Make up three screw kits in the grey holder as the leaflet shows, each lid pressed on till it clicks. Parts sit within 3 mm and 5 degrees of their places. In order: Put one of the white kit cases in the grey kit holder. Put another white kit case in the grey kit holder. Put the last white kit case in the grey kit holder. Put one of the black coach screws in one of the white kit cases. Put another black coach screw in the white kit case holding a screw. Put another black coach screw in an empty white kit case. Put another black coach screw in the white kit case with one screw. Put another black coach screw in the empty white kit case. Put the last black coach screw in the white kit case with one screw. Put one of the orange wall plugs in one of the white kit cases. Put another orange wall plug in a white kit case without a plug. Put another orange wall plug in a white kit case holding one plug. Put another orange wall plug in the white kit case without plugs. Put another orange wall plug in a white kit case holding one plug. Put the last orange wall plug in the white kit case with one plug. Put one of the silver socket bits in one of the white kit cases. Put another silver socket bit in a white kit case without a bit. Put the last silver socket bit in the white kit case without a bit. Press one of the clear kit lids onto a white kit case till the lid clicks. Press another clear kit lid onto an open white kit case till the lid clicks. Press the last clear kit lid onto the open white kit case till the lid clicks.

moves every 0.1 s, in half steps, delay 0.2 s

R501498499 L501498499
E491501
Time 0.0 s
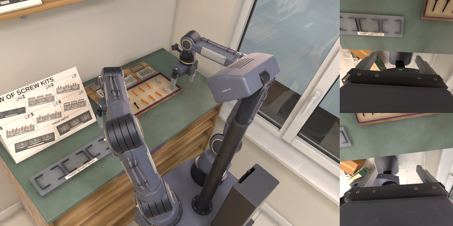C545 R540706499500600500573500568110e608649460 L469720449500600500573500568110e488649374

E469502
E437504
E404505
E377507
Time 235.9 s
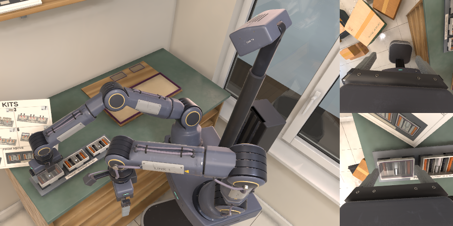C545 R406772411494600507570499571100e471681445 L487706357500600500465500594110e564635345

hold
R502502499
R502508499500502500510
hold
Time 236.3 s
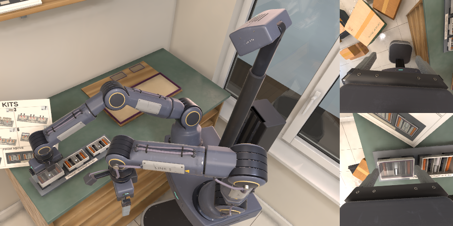C545 R406771411493600507570499572100e471680445 L488706357500600500465500594110e565635345

hold
hold
hold
hold
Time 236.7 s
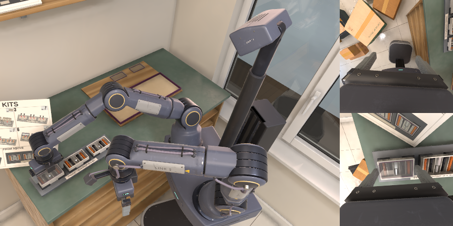C545 R406772411493600507570499571109e471681445 L488706357500600500465500594110e565635345

R503496500
R502486503
R505476506
R512472529
R523476555501500502500
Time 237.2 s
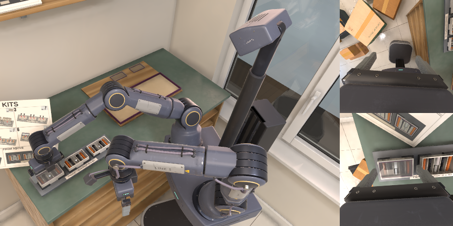C545 R406770412494600507571499571110e471681445 L488706357500600500465500594110e565635345

R531482582
R538488597
R540492603501500502500
R542496605
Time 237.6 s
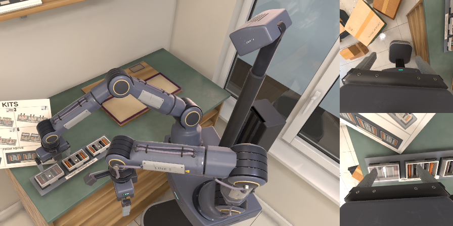C545 R411766425493599508571500571110e475671453 L488706357500600500465500594110e565635345

R543498606
R542498605503500500500
R540498603e530474561
R539498602
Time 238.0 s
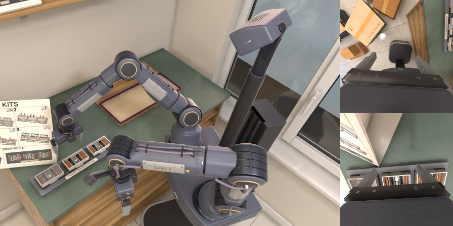C545 R420765448491599508570500571110e481661467 L488706357500600500465500594110e564635345

R542498605501500502500
R542498605
R542498602
R542498605
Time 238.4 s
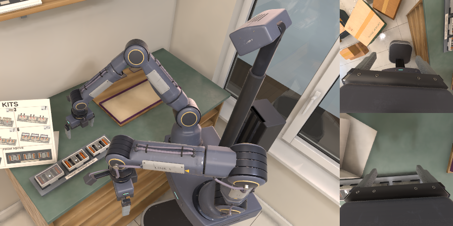C545 R428765470490599510570500571110e488655479 L488706357500600500465500594110e564635345

R540498603501500502500
R542498605
R540498603503502500500
R542498605
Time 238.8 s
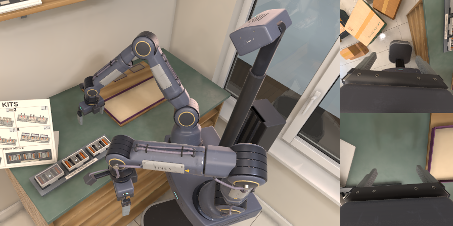C545 R436765493489599510570500571110e496651489 L488706357500600500465500594110e564635345

R542498602501500502500
R540498603
R540498603503500500500
R538498603504500502500
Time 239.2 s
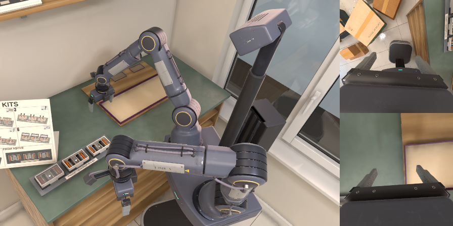C545 R444765516489599511571500571110e503650498 L488706357500600500465500594110e564635345

R536498601
R539498604
R538498603501500502500
R536498604e522520544
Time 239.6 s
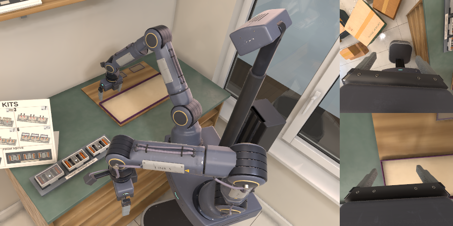C545 R452765539488599512570500571110e508651505 L488706357500600500465500594110e564635345

R536496604501500502500
R536498604
R535498602502500503500
R534498605
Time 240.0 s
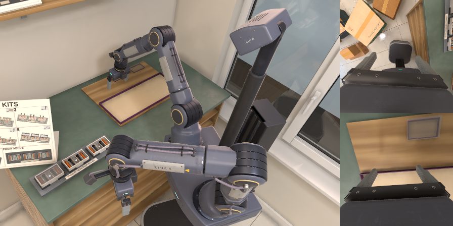C545 R460765564487598513570500571110e513657517 L488706357500600500465500594110e564635345

R534498605
R535498602503500500500
R536500607504500502500
R532502602
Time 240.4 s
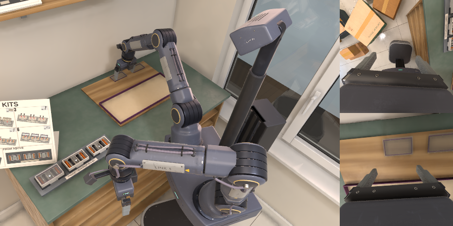C545 R466765585486598513570500571110e515664524 L488706357500600500465500594110e564635345

R534504598
R532508589
R522514564502502503500
R513516536
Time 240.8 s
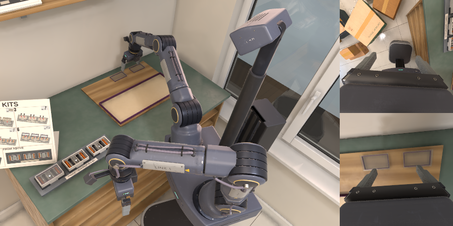C545 R473766607485598514570500571110e517677534 L488706357500600500465500594110e564635345

R505508516503500500500
hold
hold
hold
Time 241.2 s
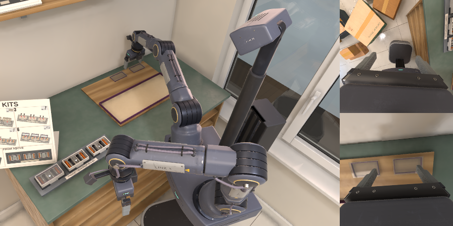C545 R475769614485598515570500571110e518687539 L488706357500600500465500594110e564635345

hold
B499500500
B492496500
B480491500
B473488500
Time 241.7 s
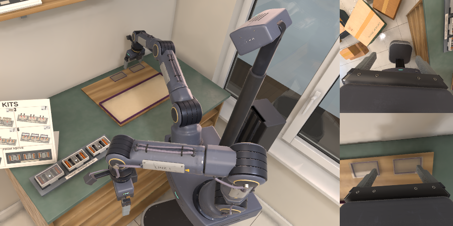C545 R475769614485598516570500571110e518687539 L488706357500600500465500594110e564635345

B477490500
B489495500
hold
hold
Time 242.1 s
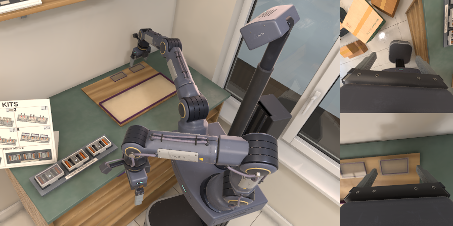C545 R484770623484598515571500571110e526687546 L497706366500600499465500594110e572635353

hold
hold
hold
hold
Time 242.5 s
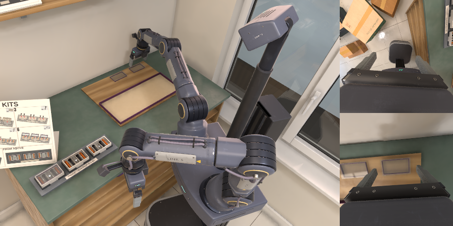C545 R483769622485598516571500571110e525687546 L495706365500600500465500594110e572635353

hold
R500508497
R501518494
R499526493
R498526494
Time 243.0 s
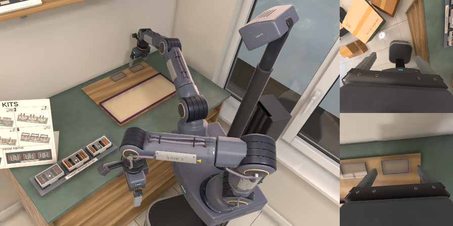C545 R483771622485598516571500571110e525688546 L495706365500600500465500594110e572635353

R498526497
R498524501
R500514503
hold
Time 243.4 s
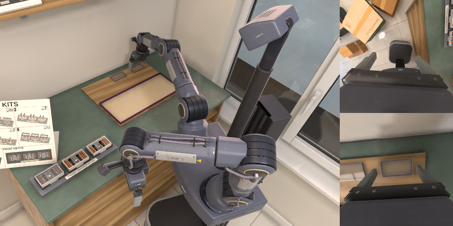C545 R482777621485598515571500571110e524692547 L495706365500600500465500594110e572635353

hold
R503496498500500500460
R503498498500500500460
R502498499500500500460
hold
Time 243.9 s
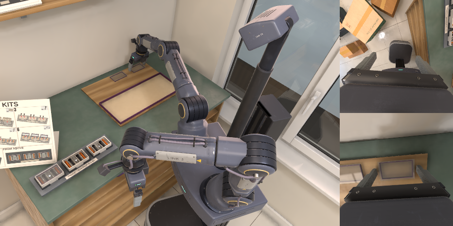C545 R482778621485598516571500571110e524692547 L495706365500600500465500594110e572635353

R502498499500500500460
R503498498500500500490
R503498498500500500490
R503498498500500500490
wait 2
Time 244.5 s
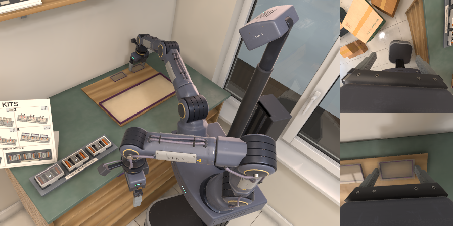C545 R482778621485598515571500571100e524692547 L495706365500600500465500594110e572635353

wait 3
R503482500
R502462496
R498444478
R494438457
R488448426
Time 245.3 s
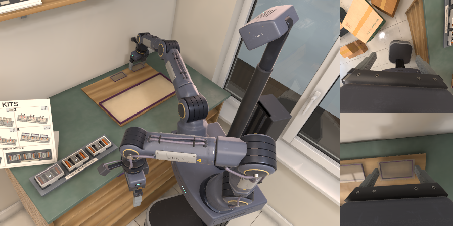C545 R481773621485598516571499571100e524686545 L495706365500600500465500594110e572635353

R483464401
R482480390
R481490388
R480498384
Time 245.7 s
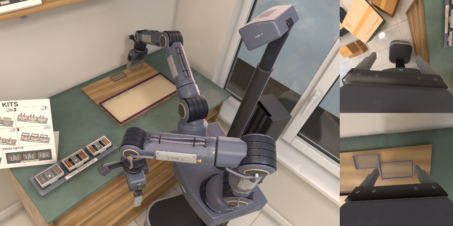C545 R479765607485598516571499571100e525671538 L495706365500600500465500594110e572635353

R481498385
R481498388
R481498388
R479498386
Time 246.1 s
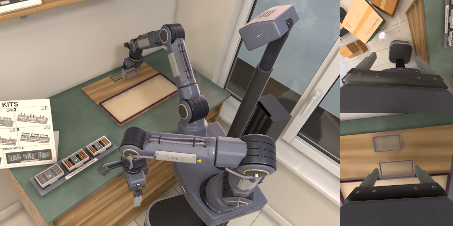C545 R474764582485598516571499571100e524658526 L495706365500600500465500594110e572635353

R481498388
R481498385
R481498385
R479498386e496482465
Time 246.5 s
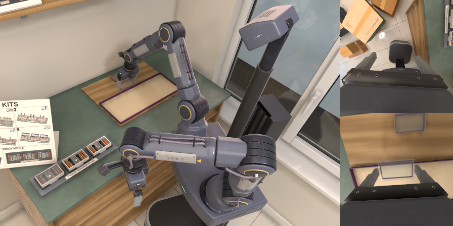C545 R469764555485598516571499571100e522648513 L495706365500600500465500594110e572635353

R479498386e492486468
R481498388
R481498385
R480500384
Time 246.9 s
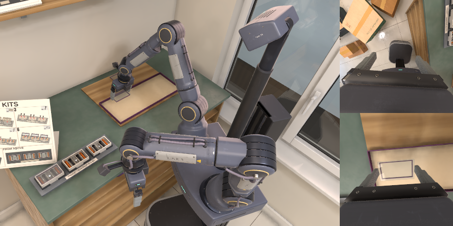C545 R465764533485598516571499571100e521645508 L495706365500600500465500594110e572635353

R481500388
R482498390
R479498389498498501500
R480500384
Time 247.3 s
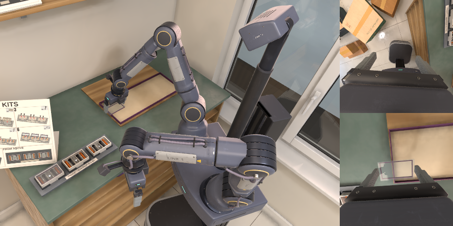C545 R460764508485598516571499571100e516644499 L495706365500600500465500594110e572635353

R481500388
R479500386
R479502386
R483506394
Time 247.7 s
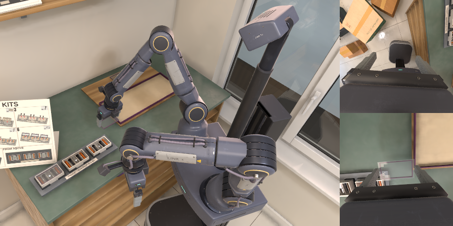C545 R456764484485598515570500571100e510644489 L495706365500600500465500594110e572635353

R483512401
R487516429e469520461
R495518461e477518477
R500512484e486510488
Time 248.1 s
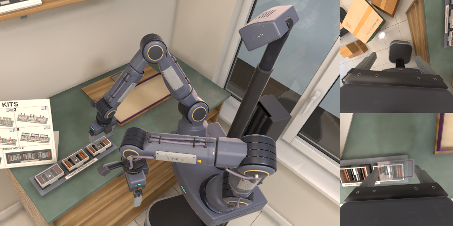C545 R452766461485598515570500571100e503647476 L495706364500600500465500594110e572635353

R501502494e495504497
hold
hold
R501500502
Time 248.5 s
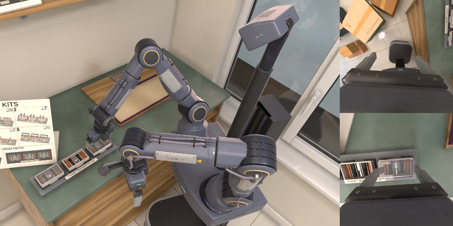C545 R450768455485598515570500571100e500649473 L495706364500600500465500594110e572635353

R500502503500502500500
hold
R501502502
R503504500
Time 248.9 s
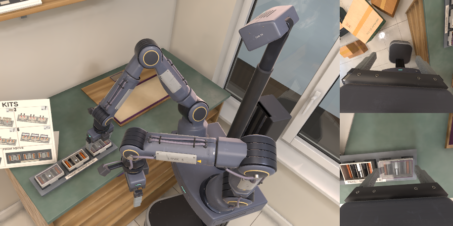C545 R450769456485598515570500571100e500650473 L495706364500600500465500594110e572635353

R503508500
R503508500
R501506502
R501502502
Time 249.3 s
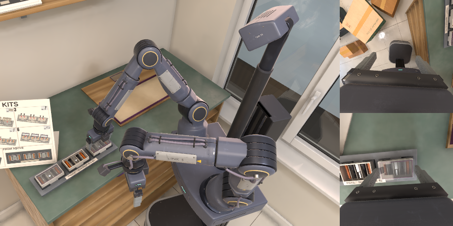C545 R450770456485598515571500571100e499650473 L495706364500600500465500594110e572635353

hold
hold
R501508502
R501516502
R501522502
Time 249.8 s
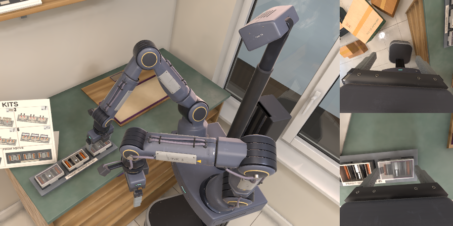C545 R450771456485598515571500571100e498651473 L495706364500600500465500594110e572635353

R500530503500500500500
R500528503
R500524503
R501514502
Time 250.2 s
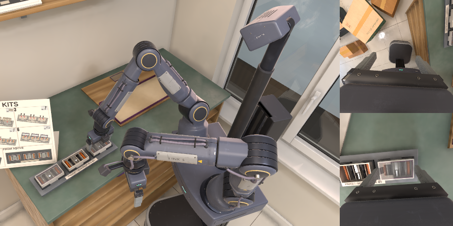C545 R450772456484597516571500571100e497651471 L496706364500600500465500594110e572635353

R503502500
R503494500
R503488500
R503486500
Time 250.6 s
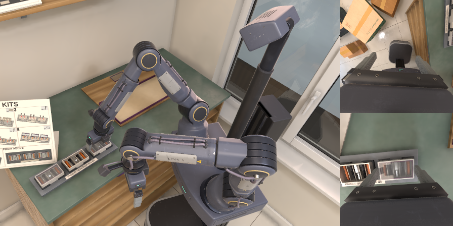C545 R450772456484597516571500571100e498651471 L495706364500600500465500594110e572635353

hold
hold
hold
R503504500
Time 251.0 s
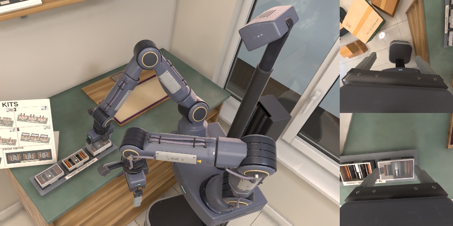C545 R450770456485598515570500571100e499650472 L495706364500600500465500594110e572635353

R503510500500500500510
hold
hold
hold
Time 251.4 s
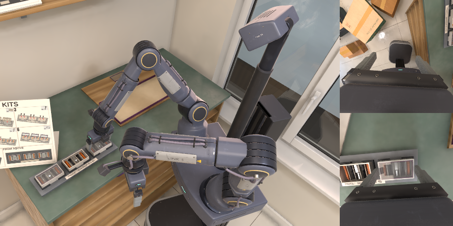C545 R450772456485598515570500571100e498651472 L495706364500600500465500594110e572635353

hold
hold
R501498502
R501488502
R502478506
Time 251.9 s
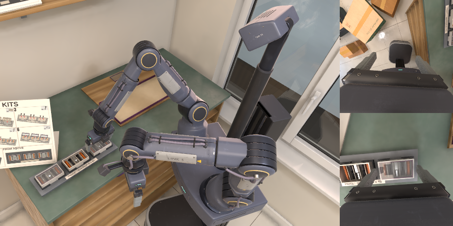C545 R450772456485598515570500571110e498651472 L495706364500600500465500594110e572635353

R504474528
R506476556
R507484583499500498500
R507490599498500497500
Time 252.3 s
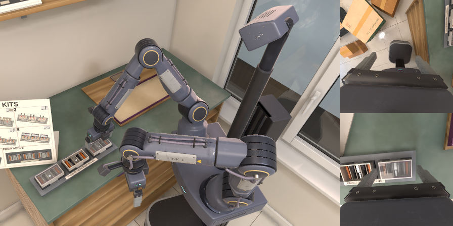C545 R450768458485598515570500571110e500649474 L495706364500600500465500594110e572635353

R507494609
R508496611499500498500
R508498608499500498500
R507498609499500498500
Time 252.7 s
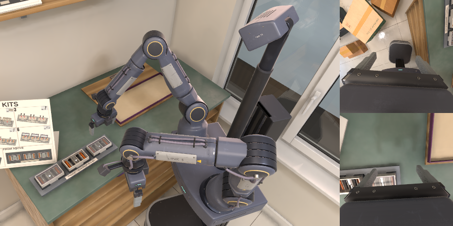C545 R451766479486598514570500571110e505647487 L495706364500600500465500594110e572635353

R508498608499500498500e518508555
R508498608499500498500
R508498608499502498500
R508498608499500498500
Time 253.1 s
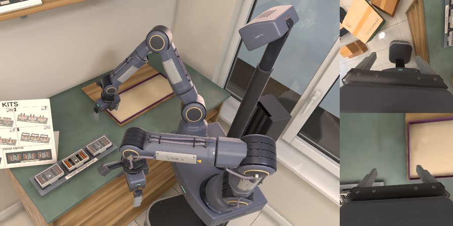C545 R452766502488598513570500571110e509647498 L495706364500600500465500594110e572635353

R507498606499500498500
R507498609499500498500
R508498608499500498500
R508498608499500498500
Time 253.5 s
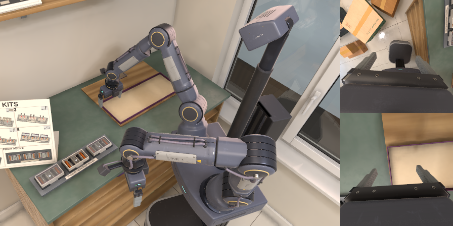C545 R453766526489599511571500571110e512650508 L495706365500600500465500594110e572635353

R510498607499500498500
R508498608499500498500
R508498608499500498500
R507498606499500498500
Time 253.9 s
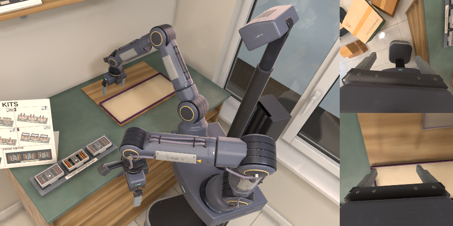C545 R454766550491599510570500571110e513656517 L495706365500600500465500594110e572635353

R507500606499500498500
R509504605e497562551
R509510599499500498500
R509516589
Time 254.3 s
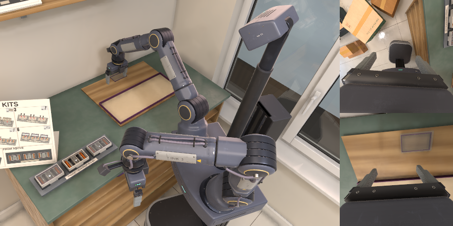C545 R455766573492599508570500571110e512666527 L495706365500600500465500594110e572635353

R505520562
R504520535
R503510513
hold
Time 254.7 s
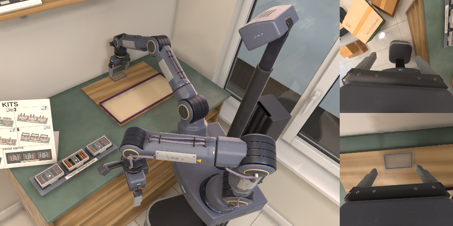C545 R457770593493600507570500571110e510682536 L495706365500600500465500594110e572635353

hold
hold
R500506500
R497514502500502500500
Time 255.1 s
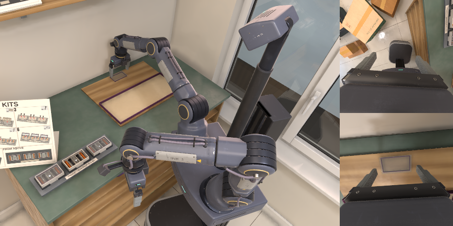C545 R457771594493599507570499571110e510682536 L495706365500600500465500594110e572635353

R497520502
R497522502
R498522501
R500520500498500501500
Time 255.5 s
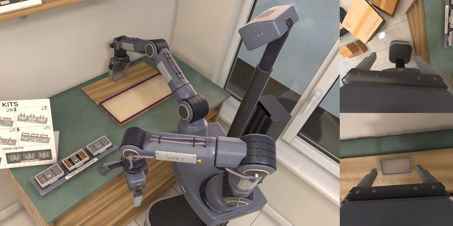C545 R456775594493600507571499570110e509685537 L495706365500600500465500594110e572635353

hold
R502502499
hold
R502498499500500500460
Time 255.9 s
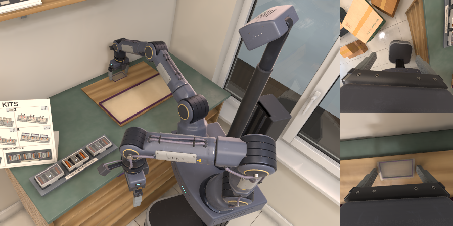C545 R455778595493600507571500571110e509689538 L495706365500600500465500594110e572635353

R502496499500500500460
R503498498501500502460
hold
R504498499500500500490
R503498500500500500490
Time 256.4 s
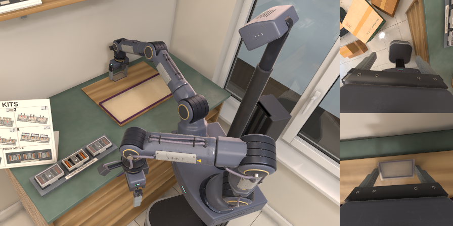C545 R455778595493599507571500571100e509688538 L495706365500600500465500594110e572635353

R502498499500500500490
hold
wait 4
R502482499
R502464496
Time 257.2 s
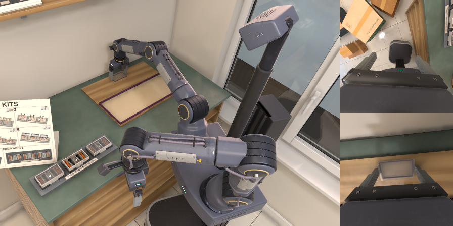C545 R455778595493600507571500571100e508689538 L495706365500600500465500594110e572635353

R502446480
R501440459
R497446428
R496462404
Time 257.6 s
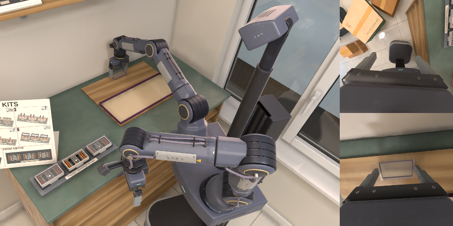C545 R455772593493599507571500570100e509684536 L495706365500600500465500594110e572635353

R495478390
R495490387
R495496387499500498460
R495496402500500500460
